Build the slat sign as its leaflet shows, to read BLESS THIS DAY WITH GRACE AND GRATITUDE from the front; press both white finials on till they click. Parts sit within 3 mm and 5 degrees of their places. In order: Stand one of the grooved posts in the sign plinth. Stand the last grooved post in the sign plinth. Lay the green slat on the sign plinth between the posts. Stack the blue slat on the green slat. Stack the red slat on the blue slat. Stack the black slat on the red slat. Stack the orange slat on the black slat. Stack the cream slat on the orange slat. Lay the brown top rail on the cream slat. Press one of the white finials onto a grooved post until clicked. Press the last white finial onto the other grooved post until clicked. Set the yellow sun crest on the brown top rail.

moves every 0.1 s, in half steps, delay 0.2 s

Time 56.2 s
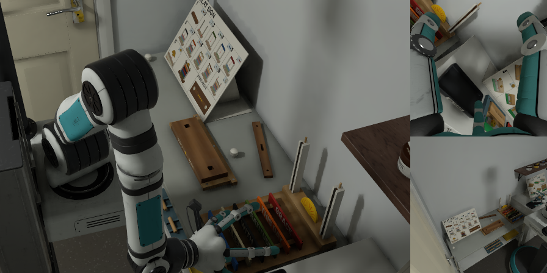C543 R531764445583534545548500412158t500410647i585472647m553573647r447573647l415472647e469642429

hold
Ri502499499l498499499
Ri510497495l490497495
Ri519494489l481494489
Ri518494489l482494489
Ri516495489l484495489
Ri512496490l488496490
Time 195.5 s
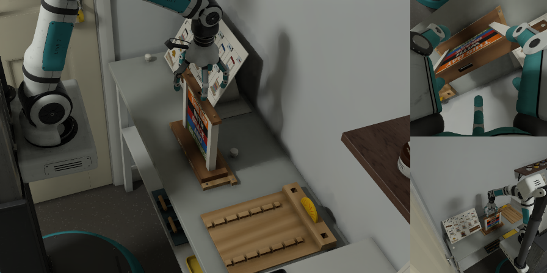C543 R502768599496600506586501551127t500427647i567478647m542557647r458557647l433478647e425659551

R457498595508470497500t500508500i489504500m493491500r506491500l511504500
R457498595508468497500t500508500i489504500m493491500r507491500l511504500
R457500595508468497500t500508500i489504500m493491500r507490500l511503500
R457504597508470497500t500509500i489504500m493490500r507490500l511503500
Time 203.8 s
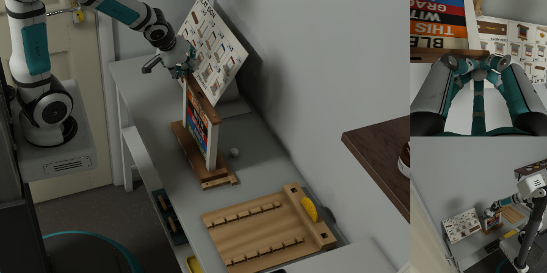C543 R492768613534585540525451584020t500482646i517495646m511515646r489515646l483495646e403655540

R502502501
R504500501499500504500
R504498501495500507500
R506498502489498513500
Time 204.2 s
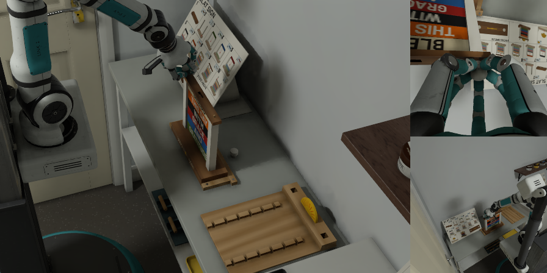C543 R492769613534585540525451584020t500482646i517495646m511515646r489515646l483495646e404655540

R506498502484500520500
R507498503481500523500
R507500503480500524500
R507500503480500524500
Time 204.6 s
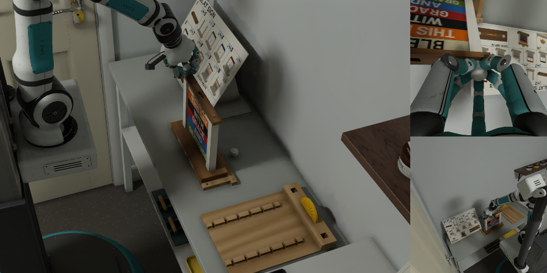C543 R493769614526591533529460587020t500482646i517495646m511515646r489515646l483495646e408655544

R506500502483500521500
R502498501489500513500
R501498498
hold
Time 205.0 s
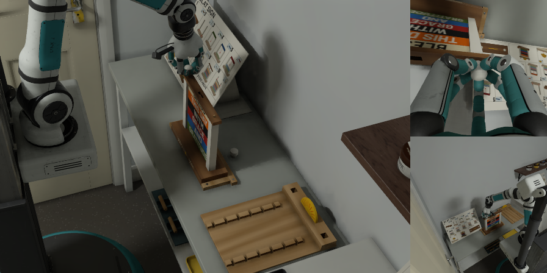C543 R494770615508598519534479592020t500482646i517495646m511515646r489515646l483495646e418657550

hold
hold
R498504499
R498510499
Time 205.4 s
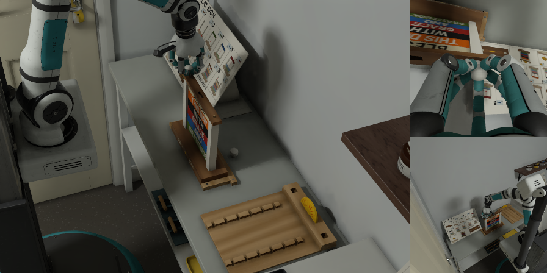C543 R494770614507598517535482592020t500482646i517495646m511515646r489515646l483495646e419657551

R499514497
R499520497
R499522497
R499524497m479472474l532510475
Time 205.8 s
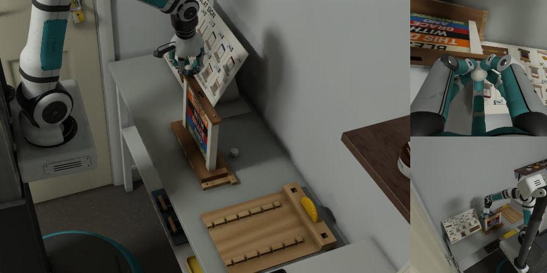C543 R494770615507598517535481592020t500483646i517495646m511515646r489515646l483495646e419657551

R499524497499500502500
R497522497
R497514497
R497506497
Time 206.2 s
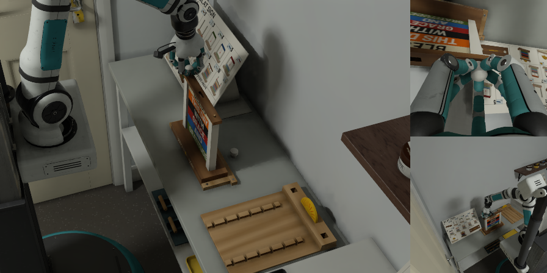C543 R494770615508598518535480592020t500483645i517495645m511515646r489515646l483495646e419657552

R499500497
R500496496
R500492496
R499488497
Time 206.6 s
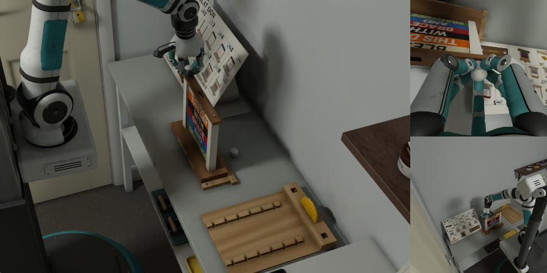C543 R494770615507598517535481592020t500483645i517495646m512514646r490515646l483495646e419657551

hold
hold
hold
R499500497
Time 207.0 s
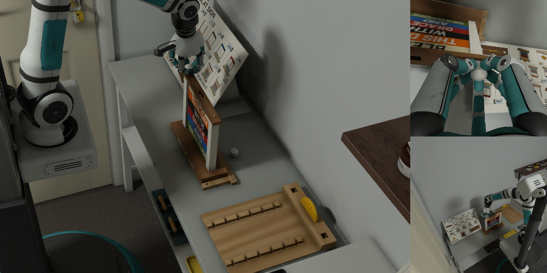C543 R494769615507598517535481592020t500483646i517495646m512514646r490515646l483495646e418657551

R497504497
R497506497
R499504497
hold
hold
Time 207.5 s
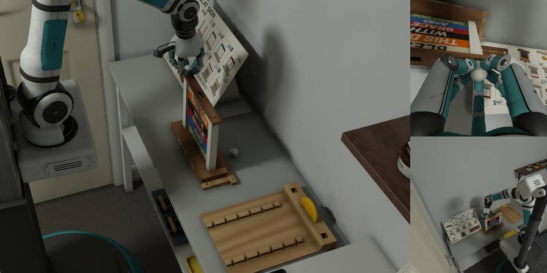C543 R494770615507598517535481592020t500483646i517495646m512514646r490515646l483495646e419657551

Rt500513493i482506489m488485489r511484489l518506489
R497500497t500499500i499500500m500499500r500499500l501500500
Ri501500500m500501500r500501500l499500500
hold
Rt500500499i500500499m500500499r500500499l500500499
Rt500499499i500500499m500500499r500500499l500500499
R499498497t500495499i504498499m502503499r497503499l496498499
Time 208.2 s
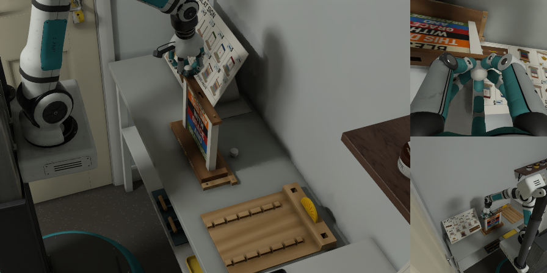C543 R494770615507598517535481592025t500480646i519494646m513516647r488517647l481494646e419657551

R501494496t500493500i506498500m503505500r496505500l494498500
R500486496t500495501i506498500m503505500l494498500
R498476493i504499501m501503501r498502501l496499501
R499462491i501500501l499499501
R504456489500502500500l500500501
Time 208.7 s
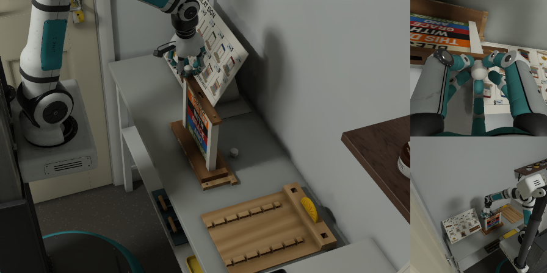C543 R494769614507598517535482592035t500474646i524492646m515520646r485521646l476493646e418657551

R526470493499508502500
R550492498497512503500
R577510501497516503500
R594516501497520503500
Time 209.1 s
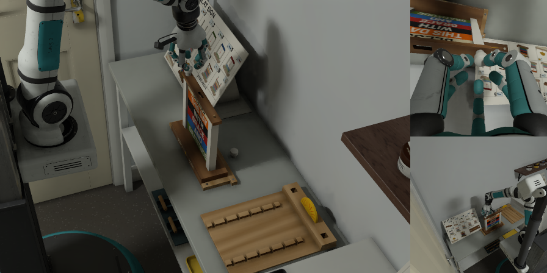C543 R496761613507598517537482591037t500474646i525492647m516521647r484521647l475492647e417657549

R599518499497522503500
R597522498497524503500
R591534492495526502500
R584548483495528502500
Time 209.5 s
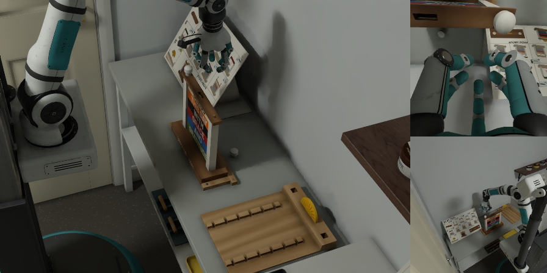C543 R516765614506599513550486585037t500474646i525492647m515521647r484521647l475492647e432662557

R565564471497530503500
R543578461497530503500
R517586455495526502500
R501588451495524502500
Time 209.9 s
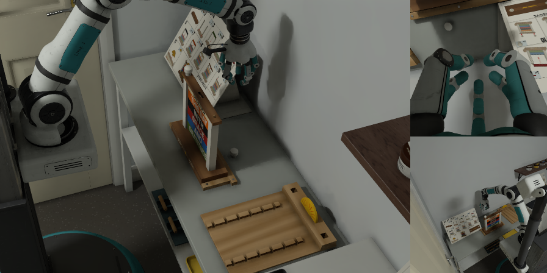C543 R534776610504600508568491573036t500474646i525492647m515521647r484521647l475492647e448671562

R493588450495524502500
R491588450497524503500
R489590451497522503500
R488588453497520503500
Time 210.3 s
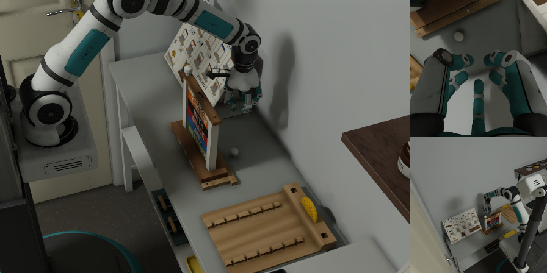C543 R536795600503600503581496558036t500474646i525492647m515521647r484521647l475492647e456677563

R492582460497518503500
R493572467497514501500
R494552481498508499500
R497532492
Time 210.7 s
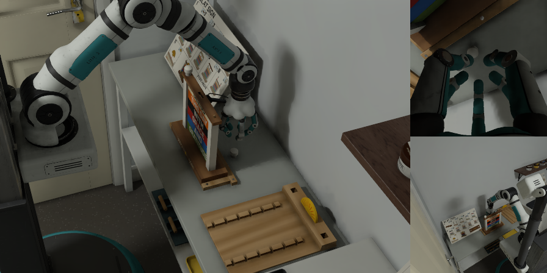C543 R534815590500600501589500545036t500474646i525492647m515521647r484521647l475492647e464684562

R499514497
hold
hold
hold
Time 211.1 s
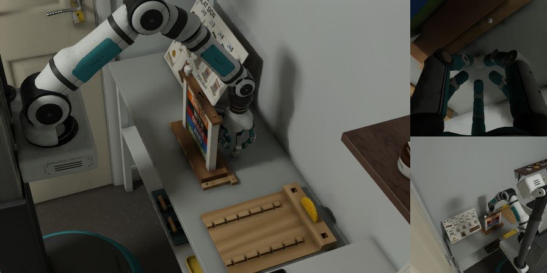C543 R534824588500600500591500542036t500474646i525492647m515521647r484521647l475492647e467688563

hold
R500506500
R500516500
R499528497
R499534497
R499528497
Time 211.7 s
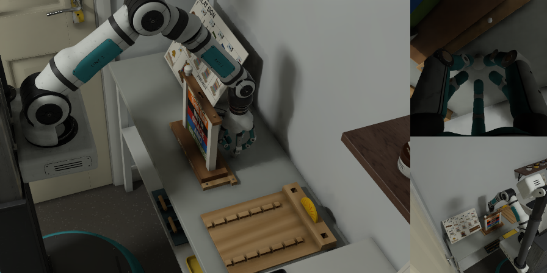C543 R534826588500600500591500542036t500474646i525492647m515521647r484521647l475492647e468689563

R499520497
hold
hold
R498498499
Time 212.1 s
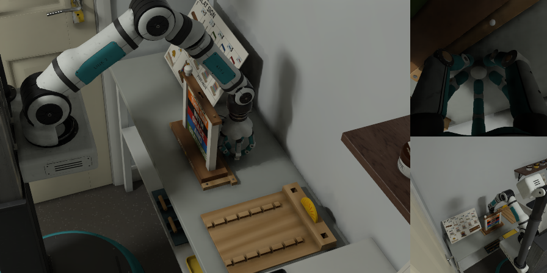C543 R534832588500600500591500542036t500474646i525492647m515521647r484521647l475492647e471693564

hold
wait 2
Rt500503500i497501500m498497500r502497500l504501500
R498498499t500504500i495501500m497496500r503496500l505502500
Rt500504500r503496500l505502500
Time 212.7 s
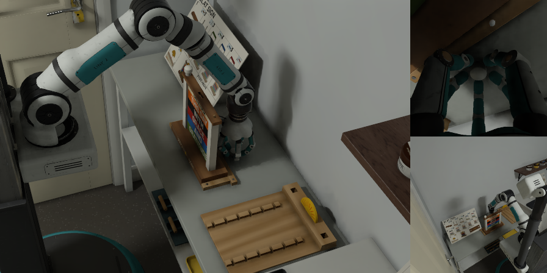C543 R534833588500600500591500542036t500474646i525492647m515521647r484521647l475492647e471693564

Rt500504500i495502500m497496500r503496500l506502500
Rt500504500i495502500m497496500r503496500l506502500
Rt500504501i495502500m497496500r503496500l506502500
Rt500504500i499500499m499499499l501500499
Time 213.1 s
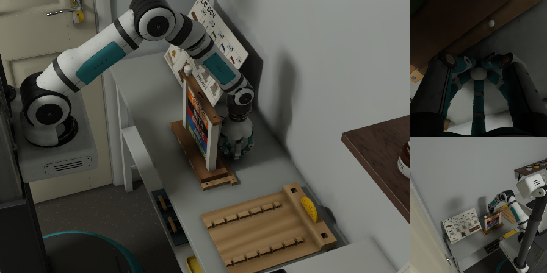C543 R534833588500600500591500542026t500479646i520494647m512517647r488517647l481494647e471693564

R499498497t500505497i491503495m495493495r505493495l510503494
R499488497t500514491i478507486m486481486r513482486l523507485
R502472494t500522484i467511475m480472476r520473475l534511474
R508450486501500496500t500524484i465511473m479472474r521472474l535511473
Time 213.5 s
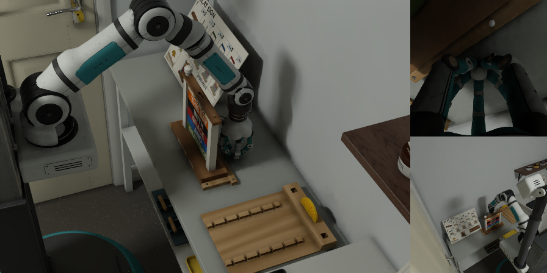C543 R534832588500600500591500542022t500481647i518494647m511516646r489515647l482494647e471693564

R517436472502496494500
R530430454501492492500l534511473
R542428441501492487500m480472475
R545428434499490487500
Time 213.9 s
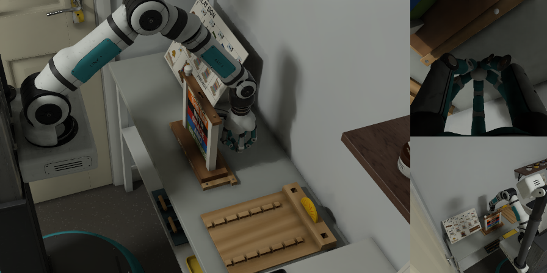C543 R537821584503600501590497544020t500482645i517495646m510515646r489514646l483495646e467687561

R545428432499490487500
R546428434499490485500
R545428434499490485500
R539430431499490487500
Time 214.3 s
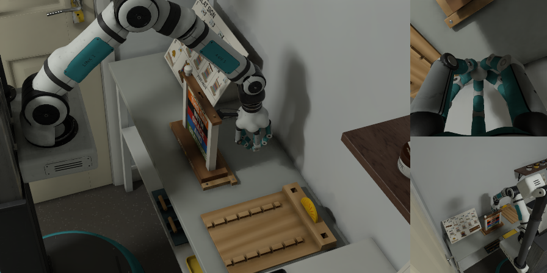C543 R547805570514599501586488550020t500482645i517495646m510515646r489514646l483495646e462680553

R530434428501490487500
R501448423500490489500
R470466422498490493500
R442476433498488495500
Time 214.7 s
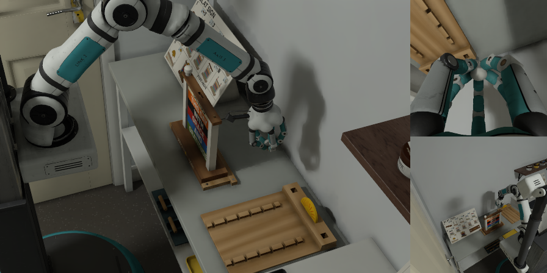C543 R555791554523597503580479557020t500482645i517495646m510515646r489514646l483495646e457674545

R423480449497488497500
R417468483497490497500
R419454516500490496500
R424446542500490496500
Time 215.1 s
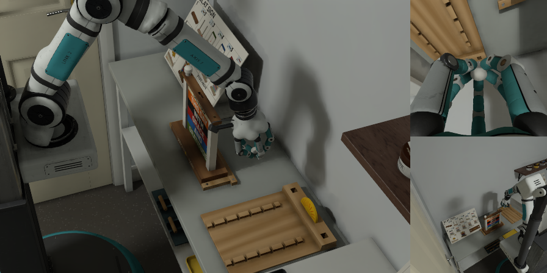C543 R542785541527596503574477564020t500482645i517495646m510515646r489514646l483495646e445666539

R428442554500490494500
R429440556500490494500
R429440556500490494500
R435444552500490494500
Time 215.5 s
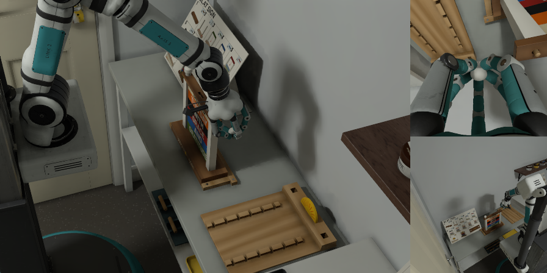C543 R525773551532595505567474569020t500482645i517495646m510515646r489514646l483495646e424658540

R442452546500490496500
R459476536501494498500
R477502526501496498500
R495520513
